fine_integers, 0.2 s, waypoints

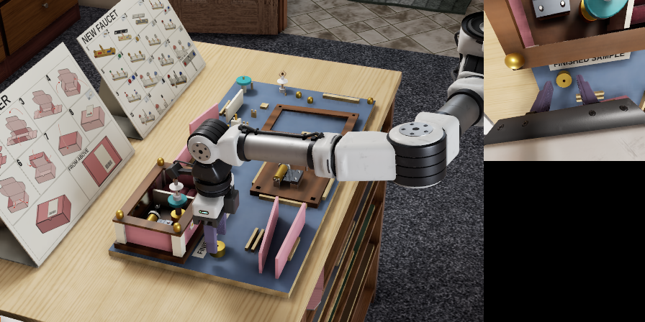R 604 423 51, 0 -1 -100, 26 -97 1, 46. Base. Camera -72 1401 1060, 44 -69 -57, -86 -52 -2
60394,42306,5098,31060,4086,-8,4603,0,0,0

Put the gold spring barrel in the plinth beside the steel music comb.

60378,42361,3319,31132,3955,25,4603,-39,22,2
